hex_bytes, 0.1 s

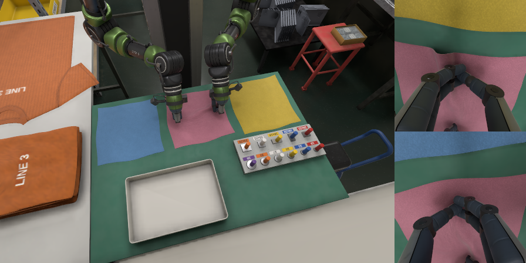R -80 691 427, 0 100 2, -17 -2 99, 0, tips 0 -5 143, 12 -2 145, -12 -3 145. L 87 690 464, 0 100 2, 24 2 -97, 0, tips 0 3 144, 12 1 146, -12 1 146. Base. Camera 707, 0 89 46, 100 0 0

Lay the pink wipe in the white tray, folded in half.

7FF7FE7DF800800800FFF80073C84C8008CF8458008CE846800800800800800800FFF80088C83A800779830800779830800800800
